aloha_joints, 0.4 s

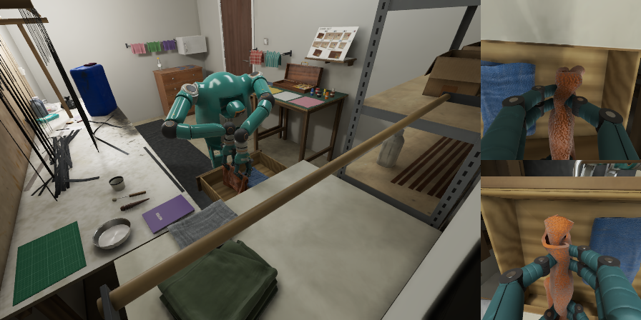R joints 66 52 -70 117 -115 90 155, 385 -165 840, 10 -11 -99, -23 96 -13, 7, tips 0 -12 143, 12 12 145, -12 12 145. L joints 95 3 -92 50 -89 65 -14, 503 -141 840, 14 -8 -99, 13 -99 9, 7, tips 0 12 143, 12 -12 145, -12 -13 145. Torso joints 486. Base. Camera 1335 -553 1554, -76 36 -54, 46 88 -5
[1.664, 0.047, -1.599, 0.874, -1.557, 1.141, -0.252, 0.05, 0.000, 0.012, 0.143, 0.012, -0.012, 0.145, -0.012, -0.013, 0.145, 1.149, 0.903, -1.224, 2.047, -2.014, 1.577, 2.702, 0.06, 0.000, -0.012, 0.143, 0.012, 0.012, 0.145, -0.012, 0.012, 0.145, 0.486, 0.000, 0.000, 0.000]

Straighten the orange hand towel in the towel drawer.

[1.709, 0.062, -1.586, 0.898, -1.548, 1.176, -0.237, 0.00, 0.000, -0.006, 0.134, 0.012, 0.003, 0.138, -0.012, 0.003, 0.138, 1.175, 0.940, -1.189, 2.084, -1.965, 1.585, 2.702, 0.00, 0.000, 0.006, 0.134, 0.012, -0.002, 0.139, -0.012, -0.003, 0.139, 0.487, 0.000, 0.000, 0.000]
